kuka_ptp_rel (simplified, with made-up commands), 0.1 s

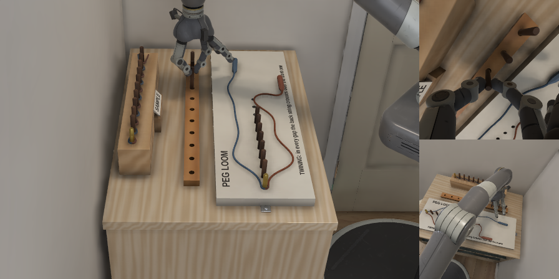R joints -22 50 0 60 -23 82 101, 716 257 892, 0 0 -100, -23 -97 0, 6, tips 0 -17 175, 30 118 162, 0 12 178, -30 118 163. Torso joints 668. Base. Camera -327 1425 1862, 50 -60 -62, -76 -65 2

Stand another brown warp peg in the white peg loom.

PTP_REL {A1 -0.12, A2 -0.81, A3 -0.11, A4 0.30, A5 -0.16, A6 0.65, A7 -0.22}
GRIP(0.0)
SET_index({index_x 0.0, index_y -2.0, index_z 1.7})
SET_ring({ring_x 0.0, ring_y -2.3, ring_z 1.8})
